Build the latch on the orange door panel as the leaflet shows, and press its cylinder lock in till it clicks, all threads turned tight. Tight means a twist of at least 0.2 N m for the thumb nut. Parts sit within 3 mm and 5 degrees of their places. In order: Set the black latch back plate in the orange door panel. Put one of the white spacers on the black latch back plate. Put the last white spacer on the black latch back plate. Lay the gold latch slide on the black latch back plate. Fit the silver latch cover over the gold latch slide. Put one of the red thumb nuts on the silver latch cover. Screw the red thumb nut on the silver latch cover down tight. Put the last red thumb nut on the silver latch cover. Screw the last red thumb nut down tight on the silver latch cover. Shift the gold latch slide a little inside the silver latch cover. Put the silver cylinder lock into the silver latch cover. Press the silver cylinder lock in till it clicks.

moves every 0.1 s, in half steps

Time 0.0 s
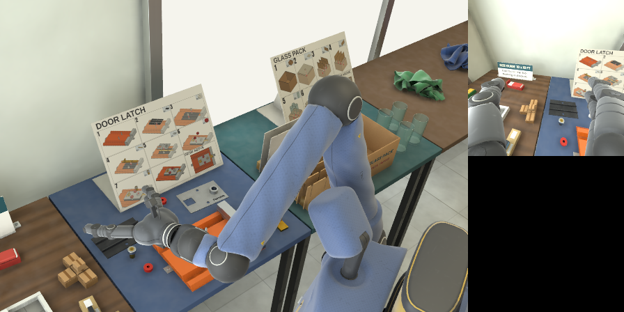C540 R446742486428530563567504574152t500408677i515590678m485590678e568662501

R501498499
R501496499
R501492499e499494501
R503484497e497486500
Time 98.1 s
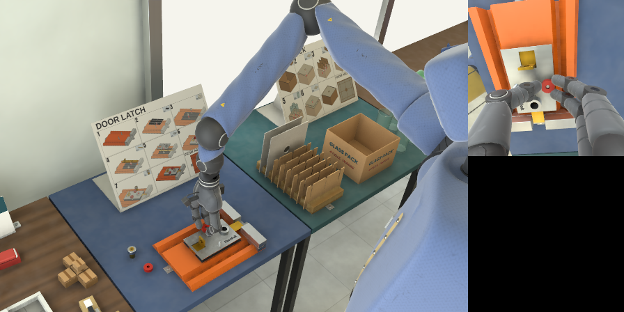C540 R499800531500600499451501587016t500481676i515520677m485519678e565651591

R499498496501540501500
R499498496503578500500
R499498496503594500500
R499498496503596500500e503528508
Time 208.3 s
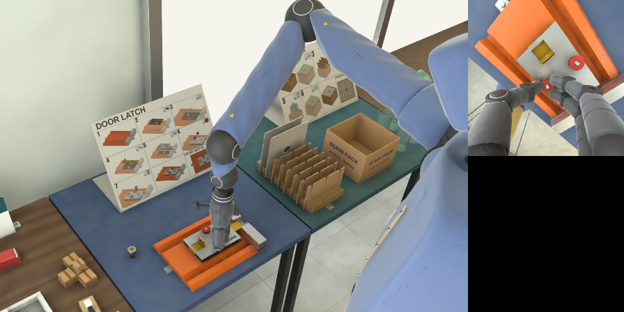C540 R509801518500600499511501599011t500483675i515516677m485517677e562657591

R500498497501506499500t500527487i500479491m500478491
R500500497503518500500t500521490i500483493m500482493e499502499
R500502497503528500500t500519492i500485494m500484494
R500502497503532500500t500522490i500482493m500481492
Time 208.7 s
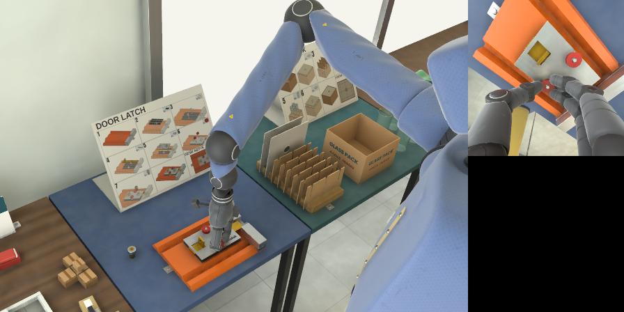C540 R508801518501600500526500597013t500482675i515516677m485519678e561657591

R501502499500532500500t500525488i500480492m500477490
R501502499500532500500t500528485i500478490m500474488
R503502497500528500500
R503502497i500480491
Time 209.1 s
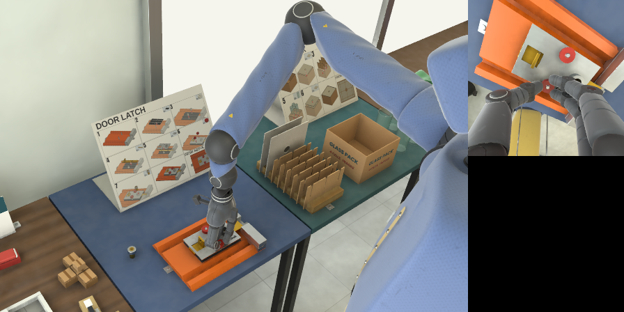C540 R508801518500600500544500590011t500483674i515514677m485519678e562659592

hold
hold
R504502496501514499500
R503502497501526499500t500527487m500472487
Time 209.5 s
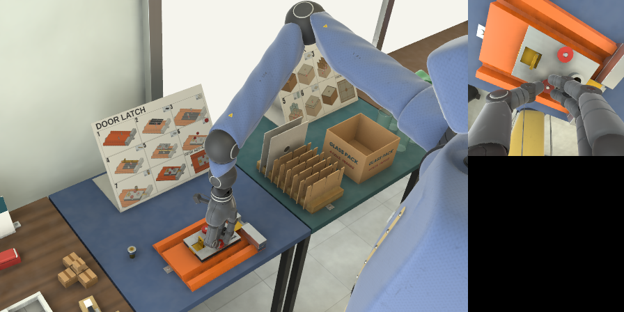C540 R508801518501600500551500586003t500490671i515511676m485519678e563659592

R504504496500530500500t500523489i500483492m500472487
R504506496503528500500t500519491i500482492m500475489
R506508494501518499500
R506508494t500520490i500483491m500474489
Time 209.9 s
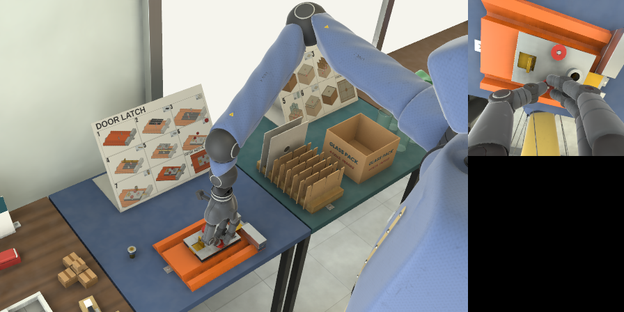C540 R508800518500600500563500577001t500491671i515510676m485519678e563661593

hold
hold
R506508494501514499500
R506508494501526499500
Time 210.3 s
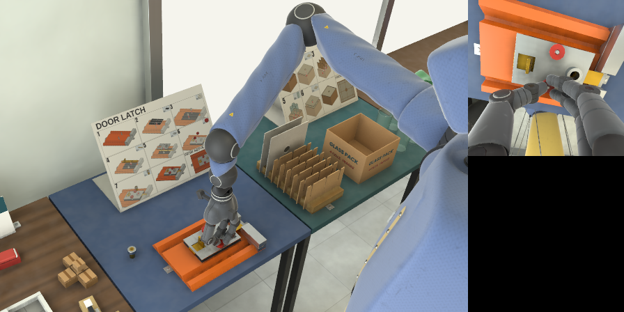C540 R508800518500600500568500573000t500491671i515509676m485518678e564661593

R506508494500530497500
R506510494499528499500
R506510494499518499500
hold
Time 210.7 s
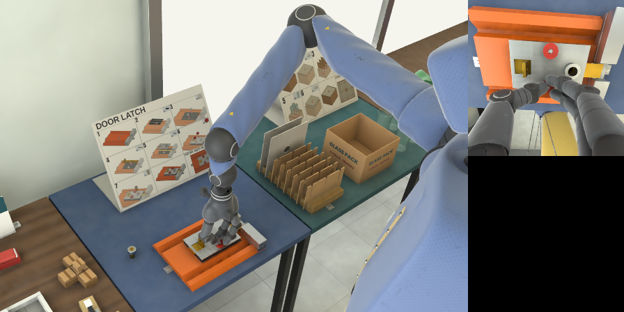C540 R508800519500600500579500562000t500492671i515508675m485518678e565663594

R507510493501504499500
hold
hold
R500498497500500500500
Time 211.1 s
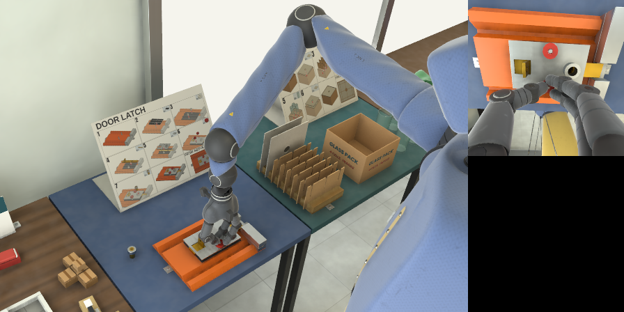C540 R508800519500600500579500562000t500492671i515508675m485518678e564662594

hold
hold
hold
R500498497500500500500
hold
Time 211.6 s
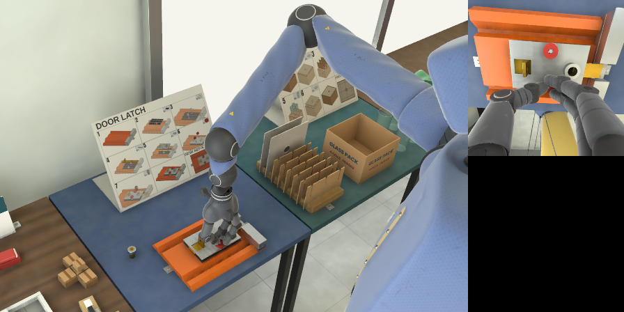C540 R508800519500600500578500562000t500492672i515506674m485518678e565662594

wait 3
Rt500515492i500491495m500478491
Rt500503499i500501500m500489496
Rt500490503i500512503m500500499
Rt500486505i500515504m500503500
Rt500484505i500517504
Rt500486505i500512503m500502501
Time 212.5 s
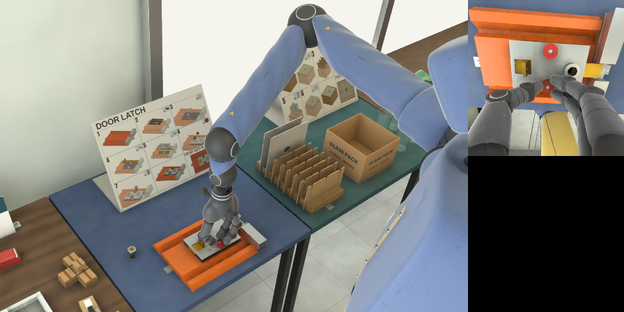C540 R508800519500600500578500562017t500480676i515519677m485520678e565662594

Rt500496501i500504501
Rt500501500i500499500
hold
Rm500501500
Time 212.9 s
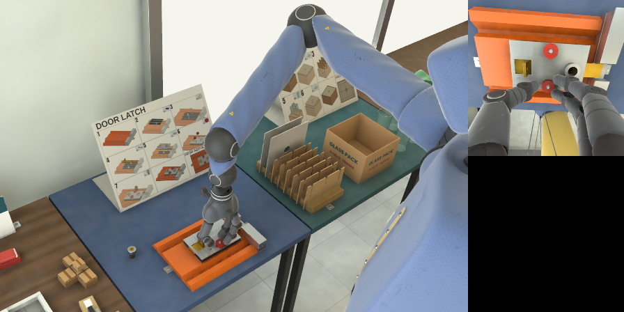C540 R508800519500600500578500562022t500477677i515522678m485521678e565662594

Rt500502500
R503490497501502499500i500499500m500499500
R506476494
R504472493500508500500i500499500
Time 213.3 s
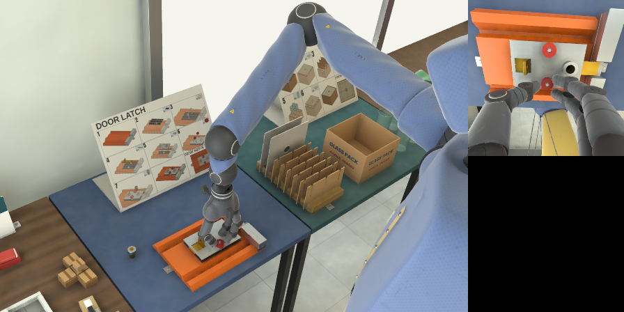C540 R508797518500600500579500561020t500478677i515521678m485521678e565661594

R501480496500518500500
R500488497500528500500
R499490496500536500500
R499490496500542500500
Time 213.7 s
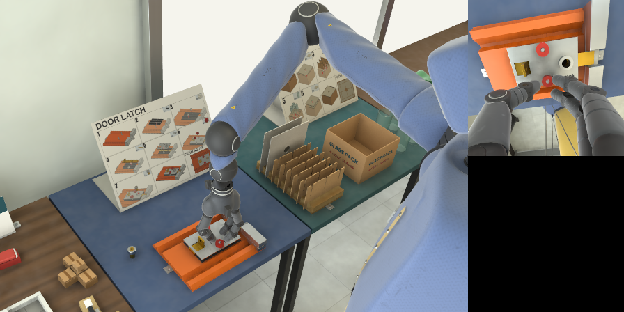C540 R508794518500600500591500540020t500478677i515520678m485520678e566661594

R499488496500550500500e506504503
R500488497500556500500e507502504
R497486497501560501500
R496488499501560501500
